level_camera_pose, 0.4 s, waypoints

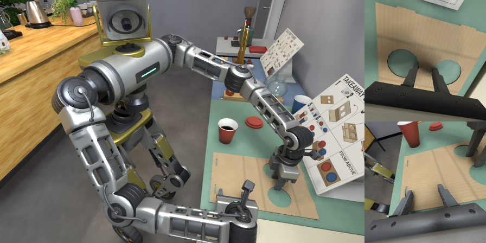R 165 594 358, 14 58 80, 99 0 -17, 62. L 334 599 411, 1 100 0, -17 0 -99, 36. Base. Camera 612, 0 62 78, 100 0 0
R541649340514558580599500483062 L583650353501600500483500401036 B500500500

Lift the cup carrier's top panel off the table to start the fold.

R540652340514560579599499483062 L583646353517598497483500401028
